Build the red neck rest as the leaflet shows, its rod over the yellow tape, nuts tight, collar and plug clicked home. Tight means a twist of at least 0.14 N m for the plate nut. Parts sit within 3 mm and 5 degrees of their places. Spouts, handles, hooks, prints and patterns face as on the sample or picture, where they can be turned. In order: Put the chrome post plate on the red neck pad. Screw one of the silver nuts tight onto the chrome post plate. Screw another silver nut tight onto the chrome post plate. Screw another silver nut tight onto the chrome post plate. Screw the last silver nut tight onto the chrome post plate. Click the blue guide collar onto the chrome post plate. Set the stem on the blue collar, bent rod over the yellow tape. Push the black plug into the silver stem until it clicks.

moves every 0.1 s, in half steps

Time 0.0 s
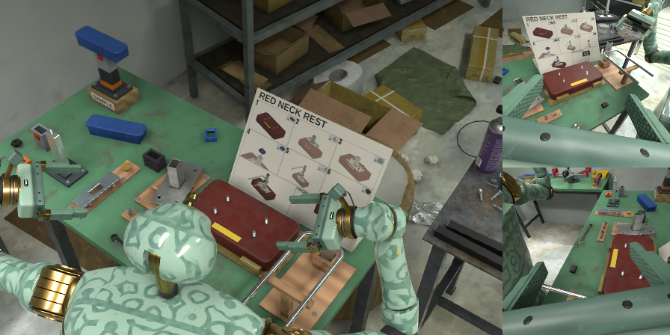C546 R512757456411535531527486595110e572801407 L404739466589535528526511404110e335788455

hold
R500494498e508488491 L498494498
R499482496e519466473 L499482496e492482487
R499466496502500500500e523440461 L499466494502500500500e488466478
R499452494e523426459 L499454494e486454473
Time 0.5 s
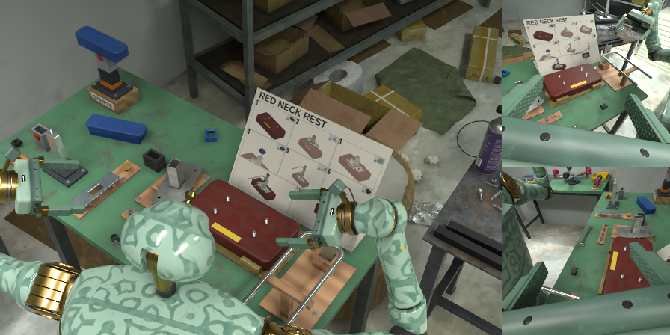C546 R512752456411535531527485595110e576794403 L404734465589535529526511404110e334784453

R501444496e520420467 L499444496e484442475
R500450500e512428474 L498448500e488446478
R500454500e506434479 L500452500e491452480
R500456500500500498500e504438478 L500454500e493454483
R500454498e503436480 L500454498e493452481
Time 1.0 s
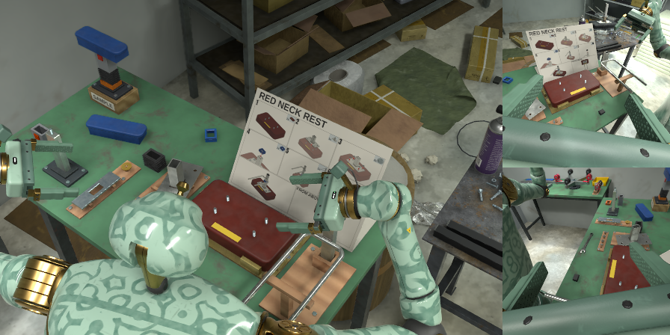C546 R512739455412535531527485595110e579775396 L404720465589535528526511404110e330770447

R500456500e504438478 L500456500e493454481
R500458500e503440480 L500456500e493456483
R502458502e503442482 L500456502e493454483
R502464502e501444480 L502462502e493460483
R502476502e502452478 L502476502e497472483
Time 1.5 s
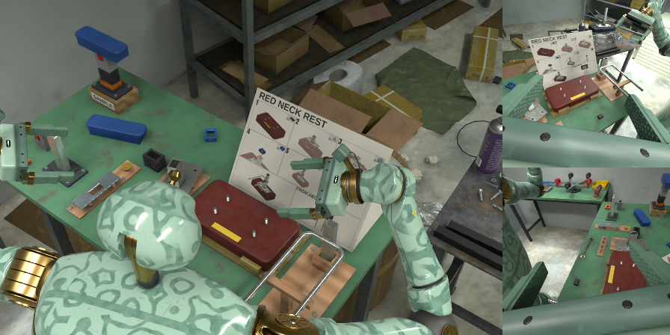C546 R512728456412535531527485595110e579759391 L404710465589535528526511404110e329758443

R500490500498500502500e503472484 L502490502498500500500e498488488
L500498502
hold
R500498500
hold
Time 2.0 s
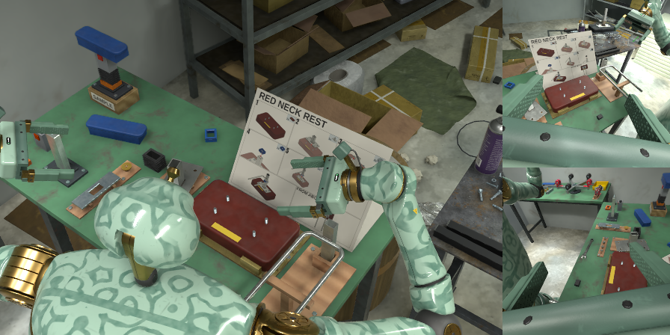C546 R512728456411535530527487595110e580756389 L404710466589535528526510404110e328757441

R502500498500500498495
R514510500499500496500
R528524503495500493487
R548542504492500488500
R566556503488498484485
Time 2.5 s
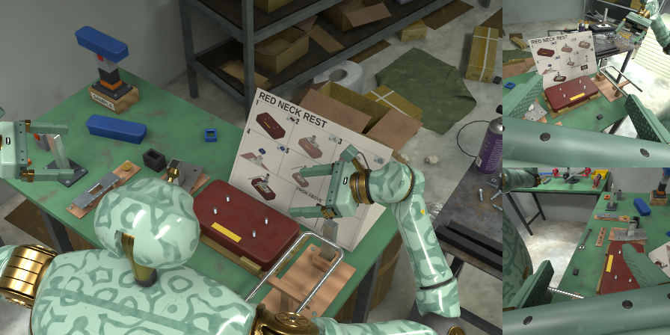C546 R519734457414542529526488596079e581755386 L404709466589535528526510404110e328757441

R576564505487498482500
R580568505485498479486
R582570506486498477500
R582568506486500477488
R578564505487500480500
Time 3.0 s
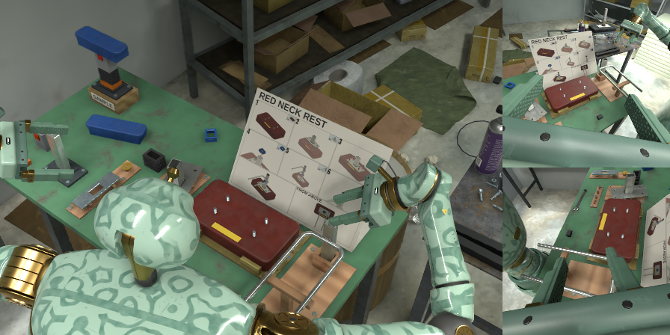C546 R540752459422559521524496597051e583749382 L404709466589535528526510404110e328757441

R568556503489500482495
R550542502490498486500
R532526501493498491500
R514512502
R504502501
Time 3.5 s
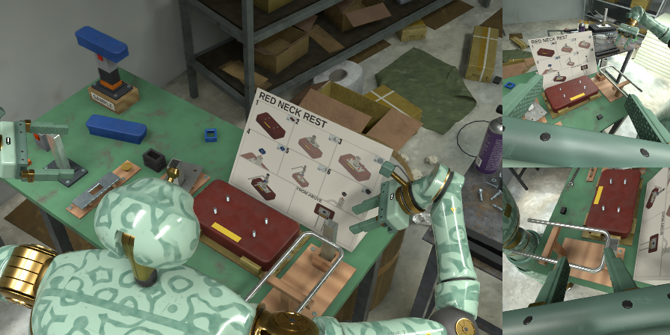C546 R550760460427567517522500597046e584747383 L404709466589535528526510404110e328757441

hold
hold
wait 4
B500501499
B503508492
B508520479
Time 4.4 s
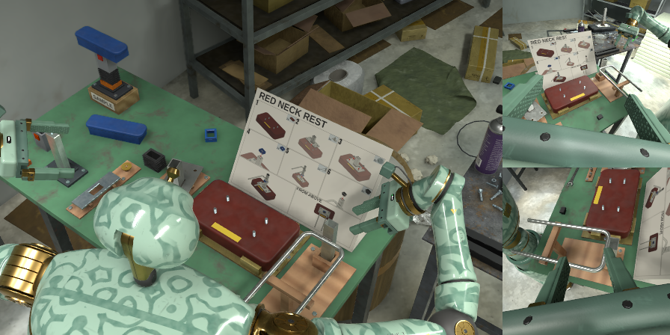C546 R550760459428567518523499597046e583747383 L404709466589535528525511404110e328757443

B514534464
B518545453
B522553445
R498498500 B524557441
B524557440
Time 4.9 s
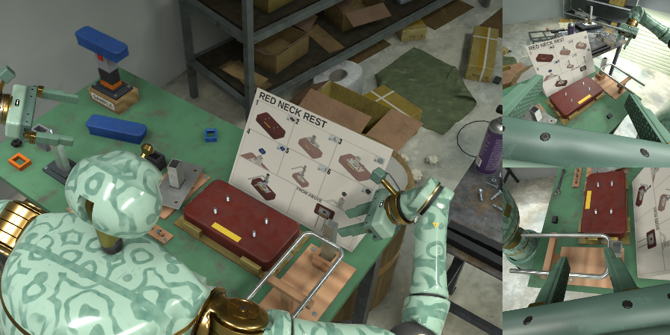C546 R545760458432567530539499592046e564747376 L402709489593535512509510401110e323757479

B522554443
B520548450
B516538460
B510525473
B504511488
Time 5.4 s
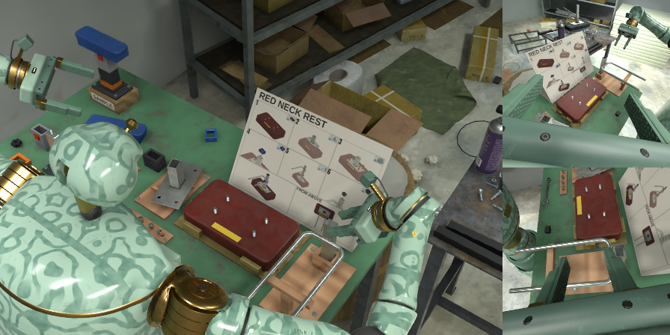C546 R540760457438567541554500584046e546747373 L404710513594535496492510401110e325757514

hold
hold
hold
hold
hold
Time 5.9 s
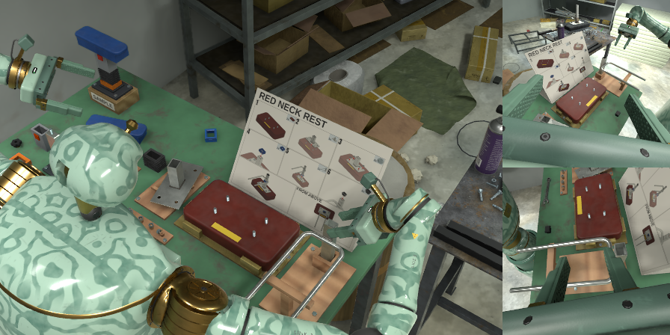C546 R540760457438567541554499584046e545747373 L404709512594535496492510401110e325757514

hold
hold
hold
hold
L505516505500502502500
L510534512499502504495
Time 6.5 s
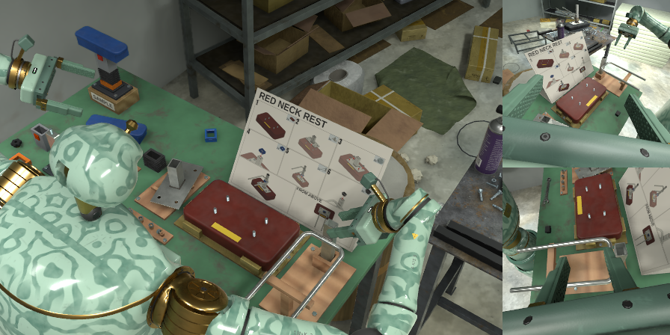C546 R540760457438567541554499584046e545747373 L405711512593536496491510401110e325757514

L517556521501504508500
L522570528500506510493
L525578531500506510500
L525580533500506510497
L525580533500506512500
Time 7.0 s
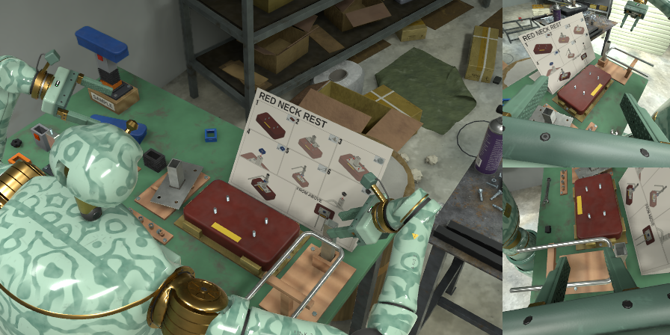C546 R540760457438567541554499584046e545747373 L410729520590543491485509401098e326766510

L525580533500506512496
L523580530500506512500
L523580530500506510496
L523578530500504510500
L525578533500504510497
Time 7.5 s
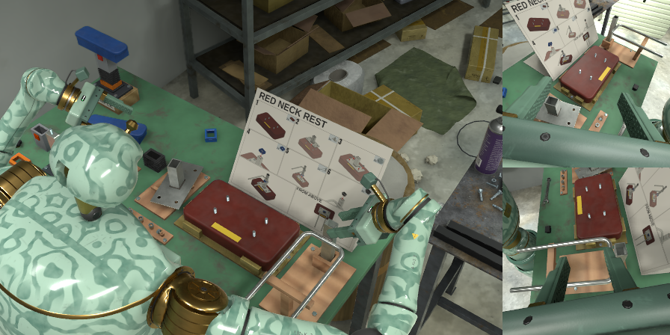C546 R540760457438567541554499584046e545747373 L417750528585551485479507403090e325769506

L525578533500506512500e507502505
L525580533500506512496
L525578533502506511500
L523578532500506510496
L523578532500504510500
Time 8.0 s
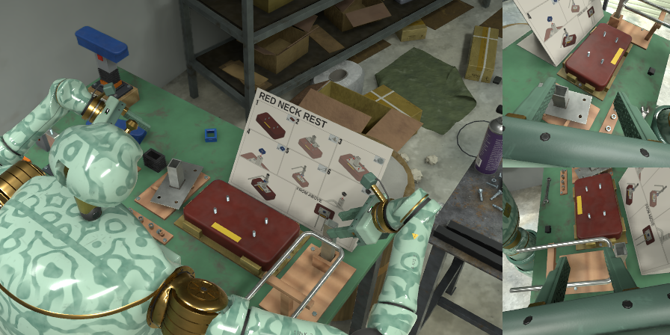C546 R540760457438567541554499584046e545747373 L423771536578559480472504404079e327769509

L523578532500504510496e528510517
L525578531500506510500e534514518
L525578531500506512497e537514520
L523578532502506512500e539512519
L521574530502504511500
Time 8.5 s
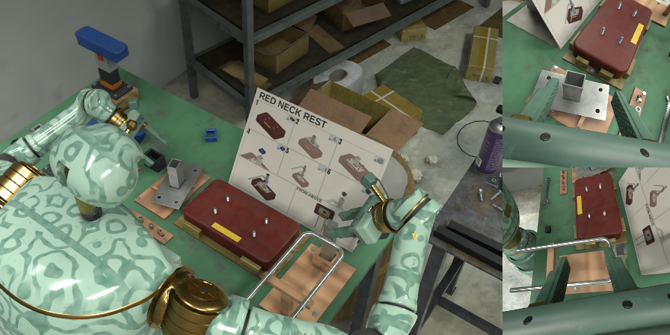C546 R540760457438567541554499584046e545747373 L430793544570567475466501406072e336773514

L518558525501504508500
L513540516
L507520509
L502506502502500500497
hold
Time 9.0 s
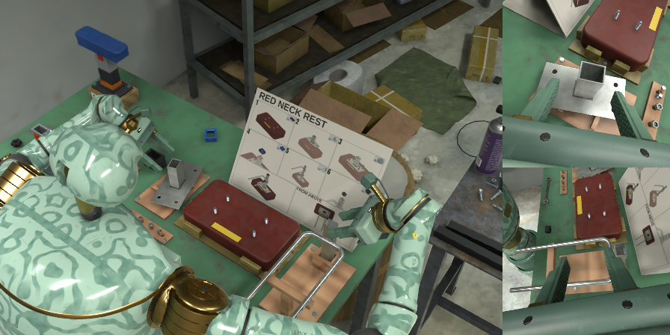C546 R540760457438567541554499584046e545747373 L433802548567569474464500407070e342774516

hold
hold
hold
L507508493
L516518488
L527530482
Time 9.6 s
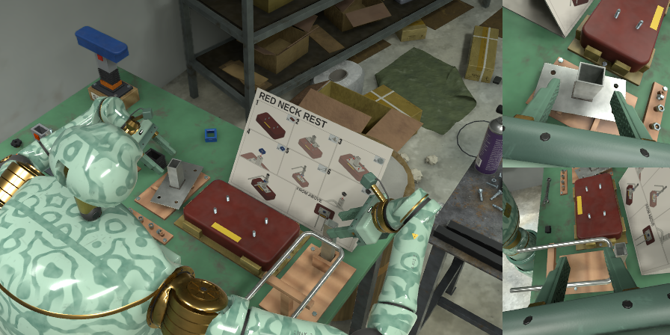C546 R540760457438567541554499584046e545747373 L434804547567569474464500407069e343775515

L534534481
L535534484500500502500
L531530487500500502478
L524524490500500500500
L515516492
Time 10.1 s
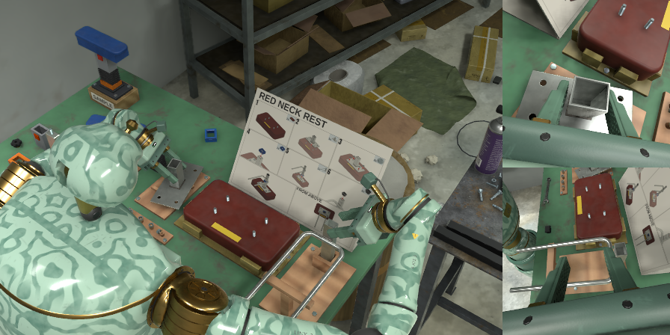C546 R540760457438567541554499584046e545747373 L442812544567570474464500407047e348780514

L507508495
L502502498
hold
L500498500500500500460
L498498500500500500460
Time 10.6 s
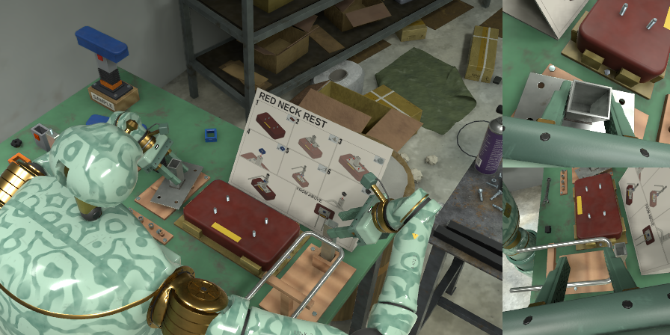C546 R540760457438567541554499584046e545747373 L444813543567570474464500407035e349781514

L498498500500500500490
L500498500500500500490
L500498500500500500490
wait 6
L498480498
L498458498e497494506
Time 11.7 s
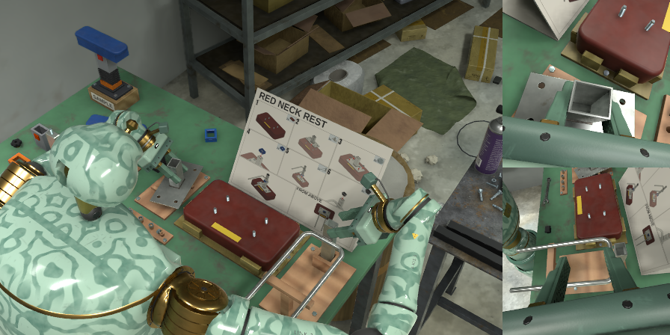C546 R540760457438567541554499584046e545747373 L444811543567570474464499407036e349781514

L503434494502496502500
L511422486501490504500
L518432475502480511500
L528450464504470515500
L534464457503466517500
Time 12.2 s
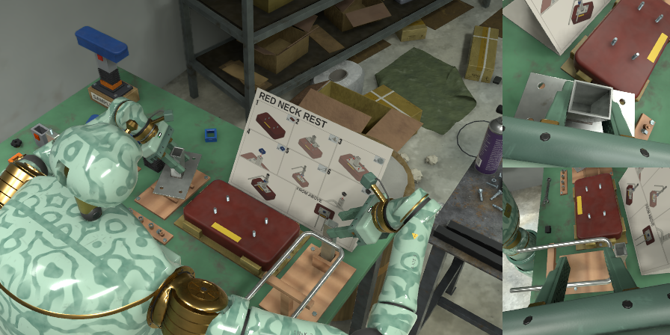C546 R540760457438567541554499584046e545747373 L448796537563576487481499402036e350777518

L536466455501466516500
L534470455500464514500
L536474453500464510500
L538480452501462506500e548490518
L539482450499462504500e549478524
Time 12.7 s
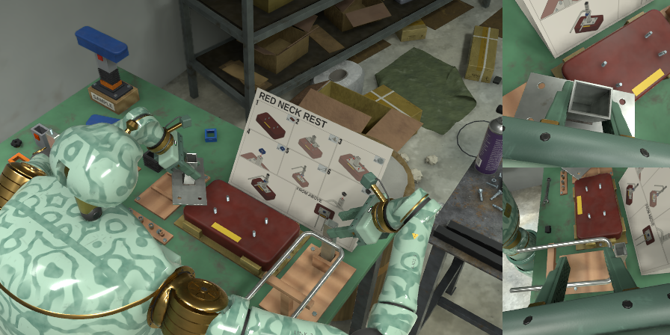C546 R540760457438567541554499584046e545747373 L458790526556583508514500401036e361776522

L539486450498462502500e552464531
L541488448498462500500e555430546
L541490448500462498500e563386559
L539492448501462496500e578354556
L537498449501464494500e597336537
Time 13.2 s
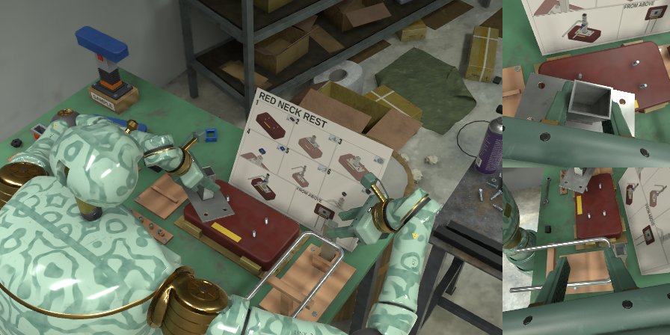C546 R540760457438567541554499584046e545747373 L468789514551582526544500410036e377754534

L537502451503464492500e618334510
L534508455506464491500e633340478
L532512457508464489500e643360445
L529514460510466489500e636394425
L526512464510470488500e619436418
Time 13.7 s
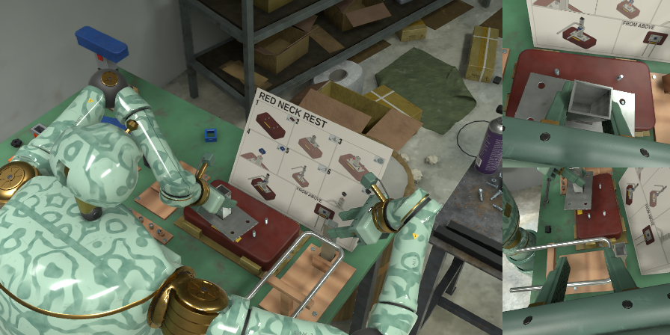C546 R540760457438567541554499584046e545747373 L478792502546573549572501431036e411718527

L519508473508476491500e584470435
L511504482505484493500e550484458
L504500490
hold
L498498498
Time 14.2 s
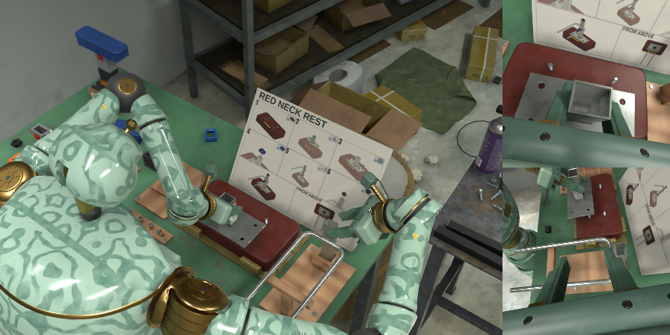C546 R540760457438567541554499584046e545747373 L481793499545569557579500438036e423713517

hold
L500498500
L505500507e503494494
L513502518e501484494
L519502530
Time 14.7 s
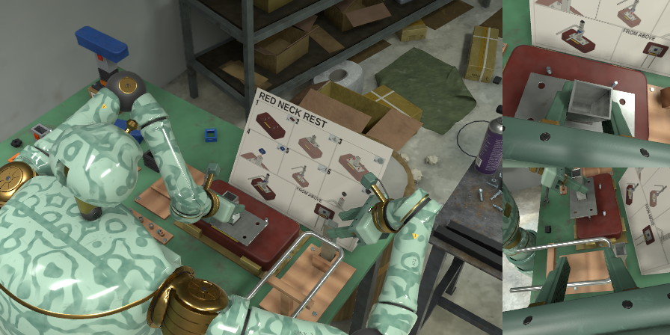C546 R540760457438567541554499584046e545747373 L483794502545569556578500438036e423712517

L522504536500498500500
L522508536
L521506534
L513508520
L505510507
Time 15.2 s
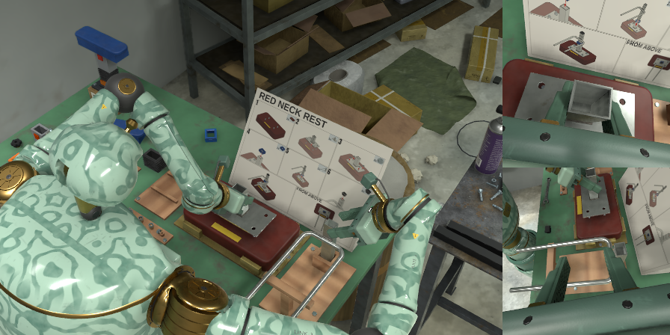C546 R540760457438567541554499584046e545746373 L488797510544570557579500439036e422715519

L500506500
hold
L498498498
hold
L498498498
L498502498
L498506498
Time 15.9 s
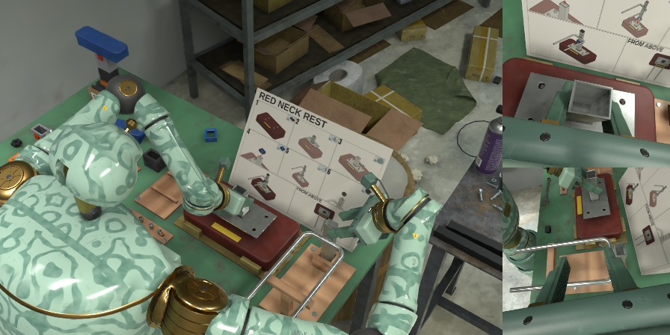C546 R540760457438567541554499584046e545746373 L488798510544570557579500439036e422716519

L498508500
L498510500
L498514500
L498516498
L498510498
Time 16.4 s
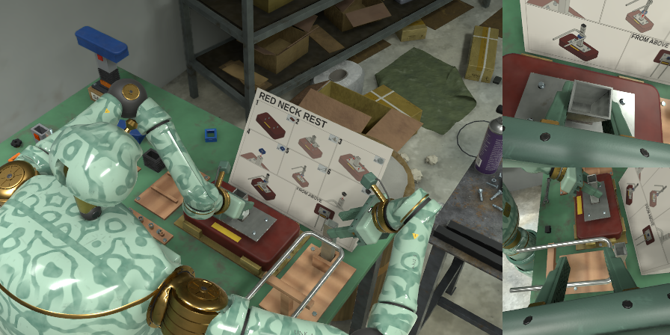C546 R540760457438567541554499584046e545746373 L488802510544570557579500439036e423719519

hold
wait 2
L500498500502502500500
L500500500
L500500500
L498500500
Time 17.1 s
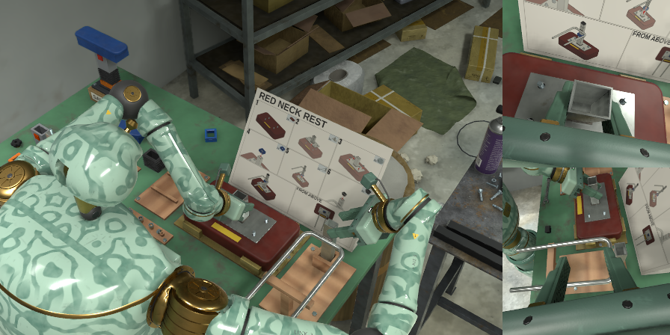C546 R540760457438567541554499584046e545746373 L488803510544569557578501438036e423720519

hold
hold
L500500500500500498528
hold
hold
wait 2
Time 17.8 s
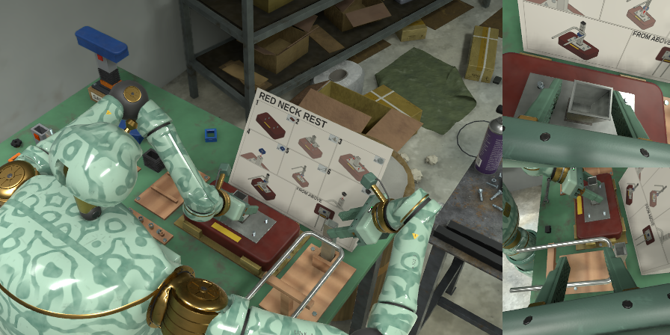C546 R540760457438567541554499584046e545746373 L488803510544569557578501438064e423720519

hold
L491486490
L483472479
L475458467e502460490
L468450462e500452488
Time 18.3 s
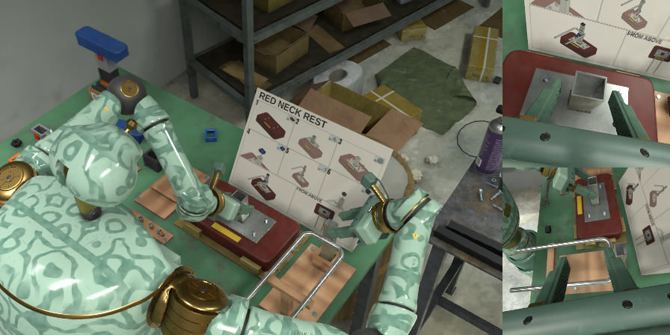C546 R540760457438567541554499584046e545747373 L484797505545569557578500438064e423716518

L462446459498498502500e496452489
L458450463496494501486e491454490
L449474477489486502500e483480507
L444498495481478503480e474502524
L440518508477472504500
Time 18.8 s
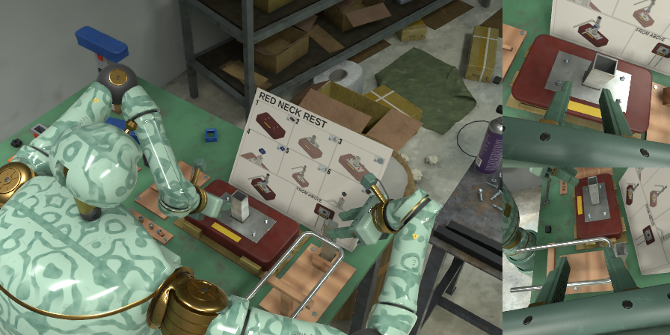C546 R540760457438567541554499584046e545747373 L472790499537575554585496447037e419708519

L441524514475470504493
L441524512475470504500
L441520511475472506500
L441514512475472506500
L441512512475470504500
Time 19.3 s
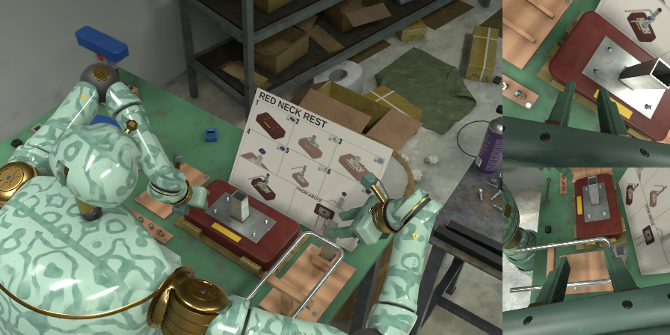C546 R540760457438567541554499584046e545747373 L457795502521588543596490473030e406715529

L441510511477470504500
L443508511477470504500
L443508511475470504500
L441512511475472504500
L441518511475472504500e426522516
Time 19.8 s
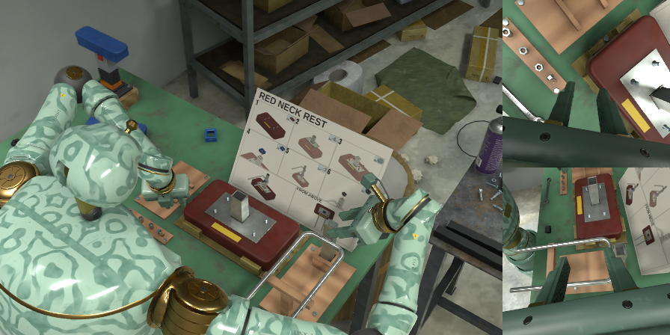C546 R540760457438567541554499584046e545747373 L443798505510595529600490499030e388721536

L443528511475470504500
L444538509475470504500
L444546509477472504500
L446548509477474504500
L452546508479476505500
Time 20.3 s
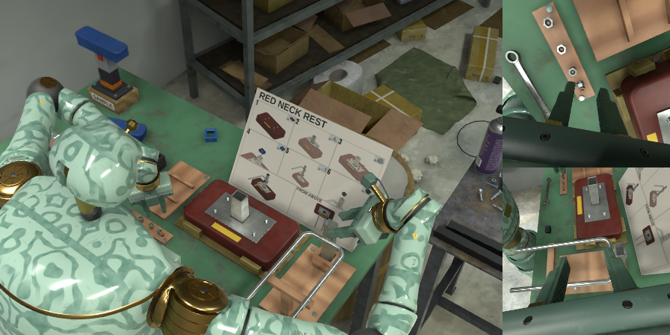C546 R540760457438567541554499584046e545747373 L427809507501600506596497529030e368730537

L464536506483480503500
L477524504489486502500
L488512502
hold
hold
L500498498
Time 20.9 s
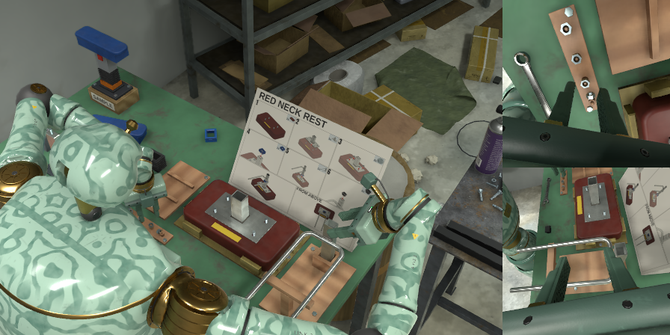C546 R540760457438567541554499584046e545747373 L423814508499600500593501537030e361735536

hold
hold
L500512498500500500491
L499526496500498500490
L499530496
L498526498
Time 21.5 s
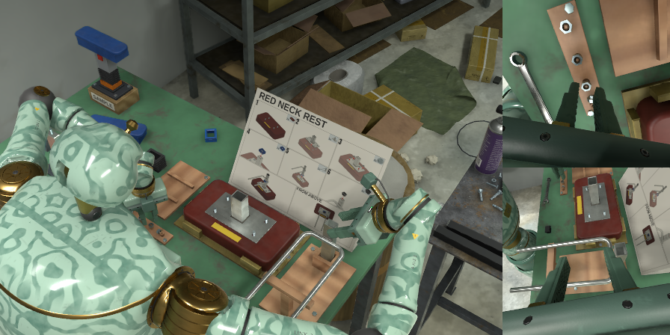C546 R540760457438567541554499584046e545747373 L423818507499600500593501537020e362737536

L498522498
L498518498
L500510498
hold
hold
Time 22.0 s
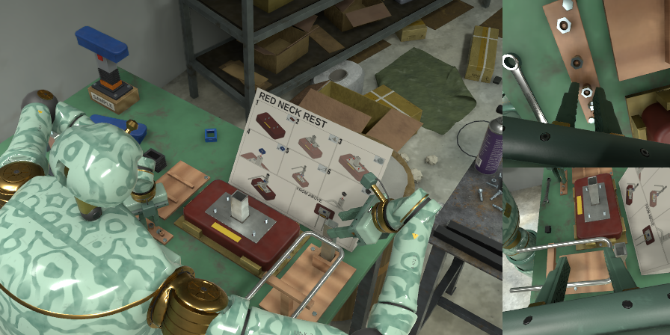C546 R540760457438567541554499584046e545747373 L423822507499600500593501537020e363740536

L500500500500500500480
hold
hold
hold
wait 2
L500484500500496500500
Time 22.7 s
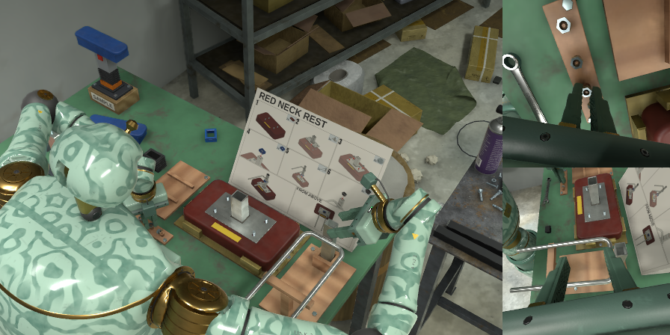C546 R540760457438567541554499584046e545747373 L423822507499600500593501538012e363740536

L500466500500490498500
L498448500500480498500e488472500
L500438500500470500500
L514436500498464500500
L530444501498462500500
